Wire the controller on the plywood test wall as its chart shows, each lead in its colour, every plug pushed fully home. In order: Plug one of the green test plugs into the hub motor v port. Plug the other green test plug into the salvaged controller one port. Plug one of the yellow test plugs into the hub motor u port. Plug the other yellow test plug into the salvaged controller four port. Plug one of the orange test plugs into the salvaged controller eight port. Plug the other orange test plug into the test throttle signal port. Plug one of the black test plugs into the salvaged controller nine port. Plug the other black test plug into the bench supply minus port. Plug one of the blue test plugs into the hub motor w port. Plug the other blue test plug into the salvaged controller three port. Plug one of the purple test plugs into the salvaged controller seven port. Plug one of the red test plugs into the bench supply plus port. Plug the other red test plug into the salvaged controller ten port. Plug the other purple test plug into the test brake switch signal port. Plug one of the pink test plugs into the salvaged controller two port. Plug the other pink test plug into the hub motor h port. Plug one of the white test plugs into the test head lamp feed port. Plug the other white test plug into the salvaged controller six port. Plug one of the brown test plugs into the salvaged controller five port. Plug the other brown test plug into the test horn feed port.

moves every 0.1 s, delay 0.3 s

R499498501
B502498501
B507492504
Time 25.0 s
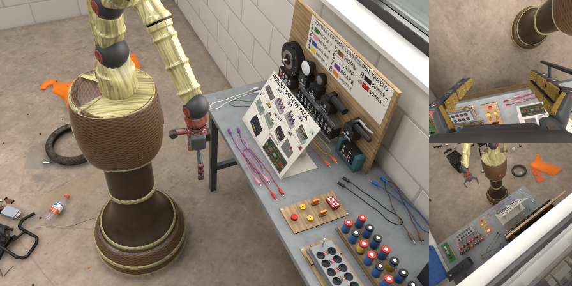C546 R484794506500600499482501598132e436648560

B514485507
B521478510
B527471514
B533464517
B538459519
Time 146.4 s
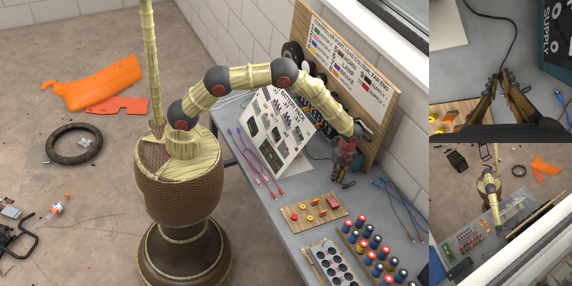C546 R636866550500600500597500523015e557728555

hold
hold
hold
hold
R497497504
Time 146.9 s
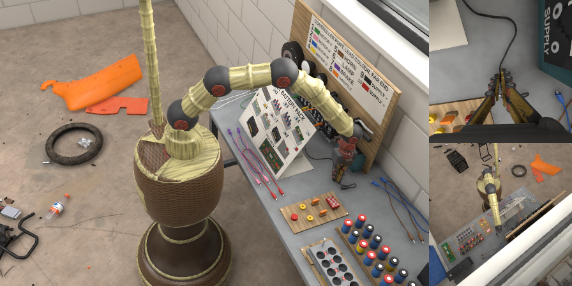C546 R636867550500600500597500524003e557728555

R496494510500499500500
R494492520500497500500
R493491528500496500500
R492494532500495500500
R492498530500495500500
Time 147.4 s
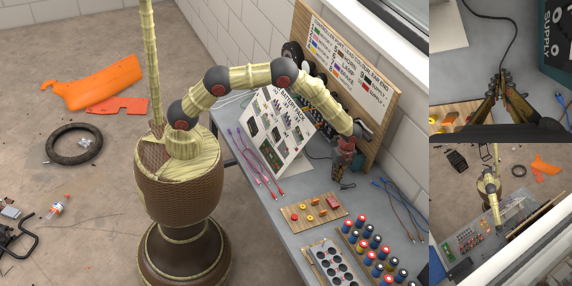C546 R635866552500600500597500524003e556727556

R493502523
R496502514500498500500
R498501506
hold
hold
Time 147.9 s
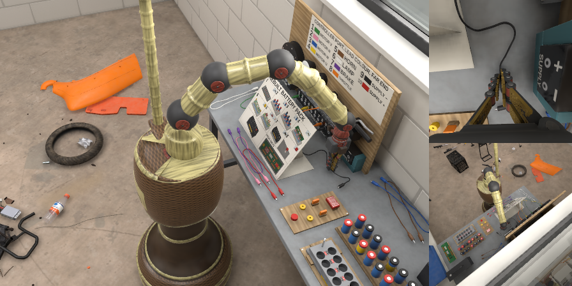C546 R632865566500600500595500531003e555725564

hold
hold
R499498501500500500517
hold
hold
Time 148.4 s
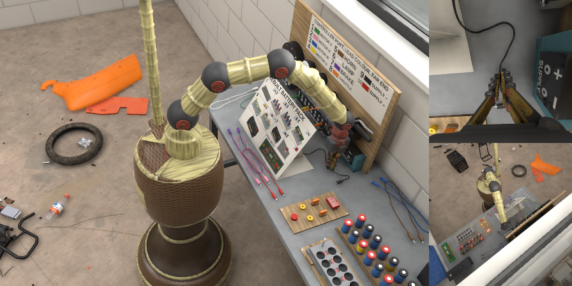C546 R632866567500600500595500532003e555725564

hold
hold
hold
hold
hold
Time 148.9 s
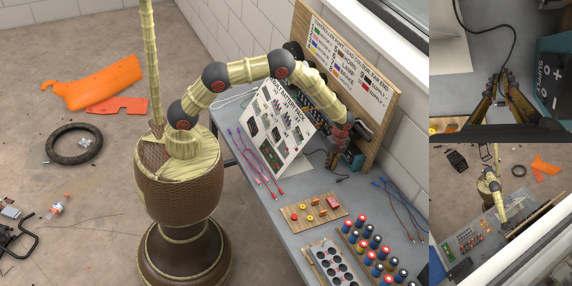C546 R632866568500600500595500532016e555725565

R499500500
R499502500500500500480
hold
hold
hold
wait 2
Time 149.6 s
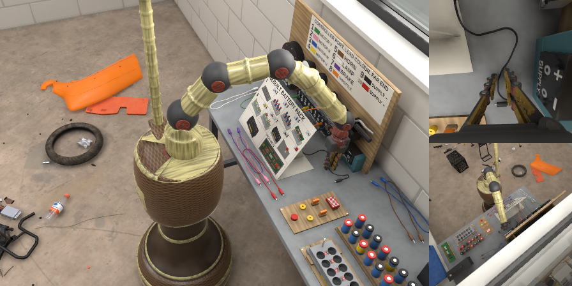C546 R632866568500600500595500532020e555726565

hold
hold
hold
hold
hold
